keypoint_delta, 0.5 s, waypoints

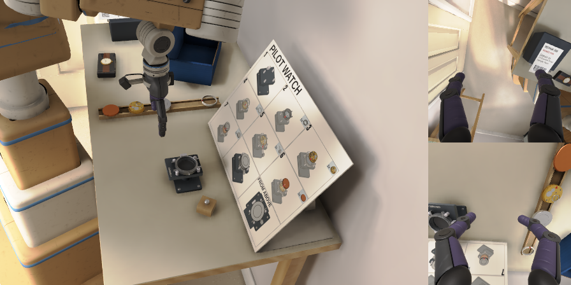R -86 748 818, 1 100 0, -29 0 96, 77, tips 0 -52 146, 0 41 143. L -355 610 1493, 0 100 0, 59 0 -80, 126, tips 0 75 146, 0 -74 147. Base. Camera 1693, 6 71 70, 100 -8 0

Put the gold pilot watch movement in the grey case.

R430519606457500525544499478t500518487i500491487 L499500500501500501501500501 B500500500
